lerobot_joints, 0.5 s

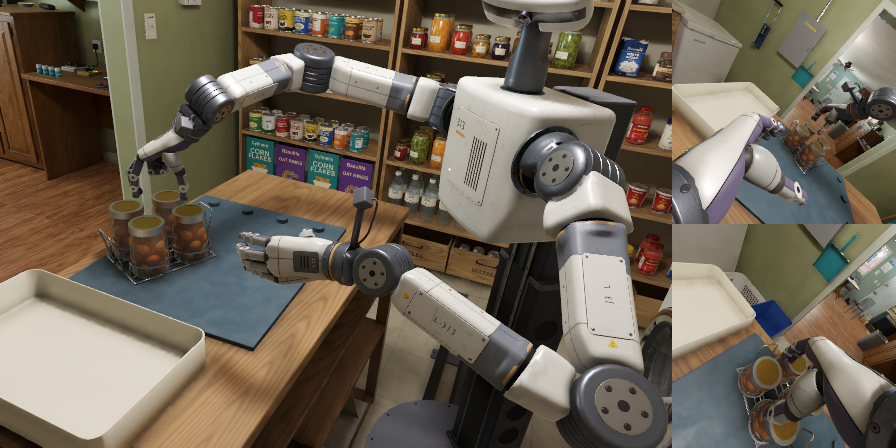R joints 101 27 -105 74 -113 67 -110, 721 -158 208, 1 1 -100, 96 -26 0, 80, tips 15 -1 125, 23 94 126, 6 95 126, -10 40 66, -21 39 60. L joints 25 54 -36 126 44 -27 97, 513 84 227, 14 -96 -26, -99 -14 0, 96, tips 15 9 124, 21 -102 125, 4 -102 126, -13 -103 122, -28 -101 104. Torso joints 721. Base. Camera 612 801 623, -24 -86 -45, -97 23 8
{"right_j1.pos": 100.9, "right_j2.pos": 26.6, "right_j3.pos": -104.8, "right_j4.pos": 74.0, "right_j5.pos": -112.5, "right_j6.pos": 66.9, "right_j7.pos": -109.8, "right_grip.pos": 84, "right_thumb_x.pos": 15.2, "right_thumb_y.pos": -1.0, "right_thumb_z.pos": 124.5, "right_index_x.pos": 23.5, "right_index_y.pos": 93.9, "right_index_z.pos": 125.9, "right_middle_x.pos": 6.4, "right_middle_y.pos": 94.6, "right_middle_z.pos": 125.5, "right_ring_x.pos": -9.6, "right_ring_y.pos": 40.2, "right_ring_z.pos": 65.8, "right_little_x.pos": -21.0, "right_little_y.pos": 38.9, "right_little_z.pos": 59.5, "left_j1.pos": 24.8, "left_j2.pos": 53.7, "left_j3.pos": -36.1, "left_j4.pos": 126.0, "left_j5.pos": 43.8, "left_j6.pos": -27.0, "left_j7.pos": 96.8, "left_grip.pos": 100, "left_thumb_x.pos": 14.8, "left_thumb_y.pos": 8.7, "left_thumb_z.pos": 124.1, "left_index_x.pos": 21.2, "left_index_y.pos": -101.8, "left_index_z.pos": 125.3, "left_middle_x.pos": 3.6, "left_middle_y.pos": -102.1, "left_middle_z.pos": 125.6, "left_ring_x.pos": -12.7, "left_ring_y.pos": -102.8, "left_ring_z.pos": 121.7, "left_little_x.pos": -27.8, "left_little_y.pos": -101.4, "left_little_z.pos": 103.9, "t1.pos": 720.7, "forward.pos": 0.0, "left.pos": 0.0, "turn_left.pos": 0.0}

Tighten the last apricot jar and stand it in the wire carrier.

{"right_j1.pos": 107.0, "right_j2.pos": 30.7, "right_j3.pos": -105.1, "right_j4.pos": 87.3, "right_j5.pos": -110.9, "right_j6.pos": 72.9, "right_j7.pos": -103.3, "right_grip.pos": 84, "right_thumb_x.pos": 15.2, "right_thumb_y.pos": -1.6, "right_thumb_z.pos": 124.5, "right_index_x.pos": 23.5, "right_index_y.pos": 93.8, "right_index_z.pos": 125.9, "right_middle_x.pos": 6.5, "right_middle_y.pos": 95.1, "right_middle_z.pos": 125.5, "right_ring_x.pos": -9.7, "right_ring_y.pos": 40.3, "right_ring_z.pos": 65.5, "right_little_x.pos": -20.8, "right_little_y.pos": 39.6, "right_little_z.pos": 58.7, "left_j1.pos": 24.8, "left_j2.pos": 53.6, "left_j3.pos": -36.2, "left_j4.pos": 125.9, "left_j5.pos": 43.8, "left_j6.pos": -27.1, "left_j7.pos": 96.7, "left_grip.pos": 100, "left_thumb_x.pos": 14.8, "left_thumb_y.pos": 8.9, "left_thumb_z.pos": 124.6, "left_index_x.pos": 21.1, "left_index_y.pos": -102.0, "left_index_z.pos": 126.1, "left_middle_x.pos": 3.6, "left_middle_y.pos": -102.3, "left_middle_z.pos": 125.6, "left_ring_x.pos": -12.7, "left_ring_y.pos": -103.0, "left_ring_z.pos": 121.7, "left_little_x.pos": -27.8, "left_little_y.pos": -101.5, "left_little_z.pos": 103.9, "t1.pos": 720.8, "forward.pos": 0.0, "left.pos": 0.0, "turn_left.pos": 0.0}
